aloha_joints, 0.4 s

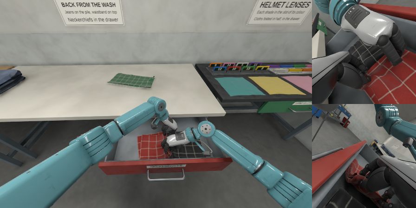R joints 40 33 -46 95 88 -61 -62, 444 -60 730, 0 30 -95, -2 95 30, 0, tips 15 44 122, 25 54 125, 4 54 124. L joints 69 -4 -62 53 61 -73 -42, 538 -58 730, -1 24 -97, -2 97 24, 0, tips 18 -42 123, 25 -56 125, 5 -56 124. Torso joints 216. Base. Head 0 42. Camera 191 0 1276, 74 0 -67, 0 -100 0
[1.197, -0.074, -1.078, 0.930, 1.069, -1.282, -0.738, 0.00, 0.018, -0.042, 0.123, 0.025, -0.056, 0.125, 0.005, -0.056, 0.124, 0.707, 0.568, -0.800, 1.665, 1.534, -1.069, -1.075, 0.00, 0.015, 0.044, 0.122, 0.025, 0.054, 0.125, 0.004, 0.054, 0.124, 0.216, 0.000, 0.000, 0.000, 0.000, 0.736]

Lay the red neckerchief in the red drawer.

[1.216, -0.110, -1.122, 0.852, 1.094, -1.243, -0.751, 0.00, 0.019, -0.066, 0.111, 0.020, -0.038, 0.117, 0.004, -0.048, 0.121, 0.684, 0.573, -0.786, 1.634, 1.568, -1.064, -1.139, 0.00, 0.018, 0.068, 0.110, 0.019, 0.037, 0.117, 0.005, 0.046, 0.120, 0.216, 0.000, 0.000, 0.000, 0.000, 0.738]
